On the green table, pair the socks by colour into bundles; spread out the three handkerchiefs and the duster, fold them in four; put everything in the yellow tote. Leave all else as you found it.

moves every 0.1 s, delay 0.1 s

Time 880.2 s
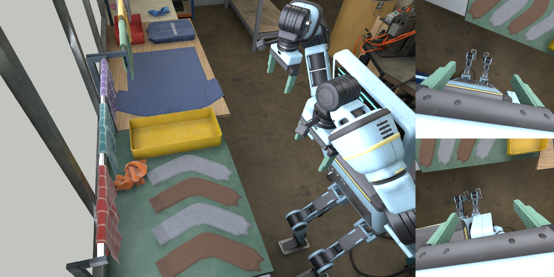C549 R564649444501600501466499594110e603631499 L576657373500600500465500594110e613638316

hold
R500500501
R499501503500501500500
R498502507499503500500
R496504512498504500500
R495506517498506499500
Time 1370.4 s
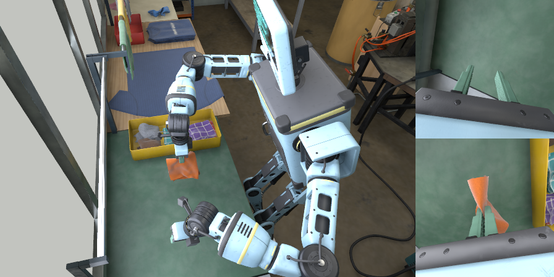C549 R478735425500600500482500598004e488671501 L481736342464593510590531531044e572687305

R495501529501498500500
R496501527501498500500
R496501522500498500500
R497501516
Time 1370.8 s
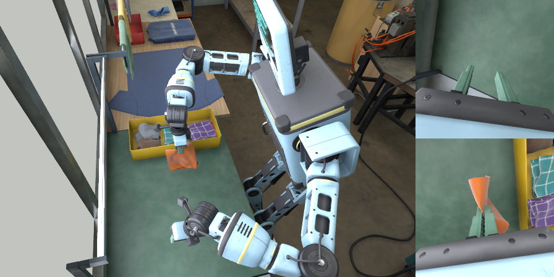C549 R476735438500600500479500598004e488671513 L481736342464593510590531531044e572687305

R499500509
hold
hold
hold
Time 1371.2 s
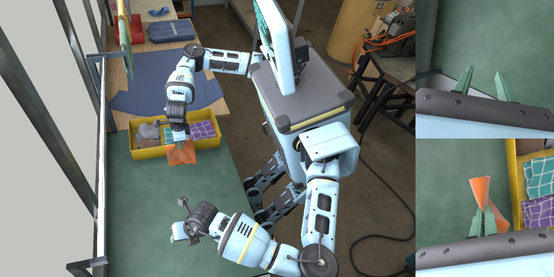C549 R475735442500600500478500598004e488672518 L481736342464593510590531531044e572687305

hold
hold
hold
hold
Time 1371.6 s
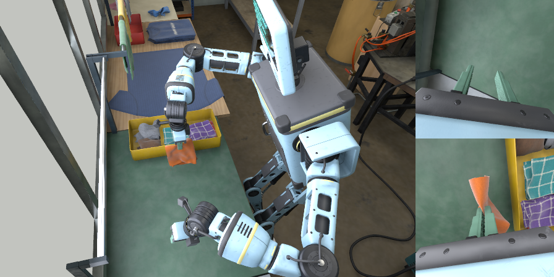C549 R475735442500600500478500598004e488672518 L481736342464593510590531531044e572687305

hold
hold
hold
Re500496499
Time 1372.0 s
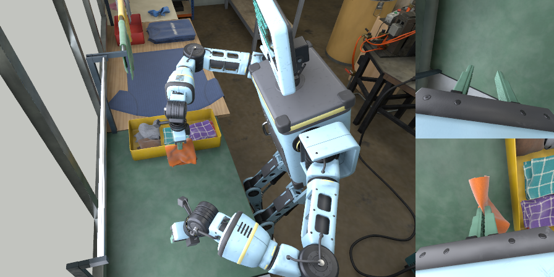C549 R475735442500600500478500598004e488672518 L481736342464593510590531531044e572687305

R499502503
R498503507500499500500
R497505512
R496507516
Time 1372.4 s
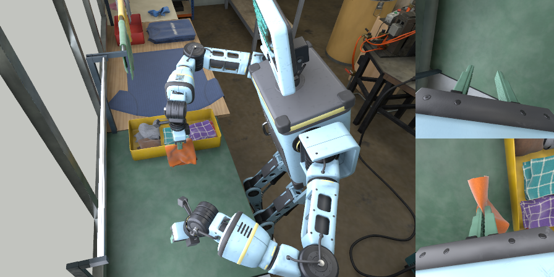C549 R475736444500600500478500597004e488671519 L481736342464593510590531531044e572687305

R495508519501499500500
R495509520
R495509520500499501500
R495509520
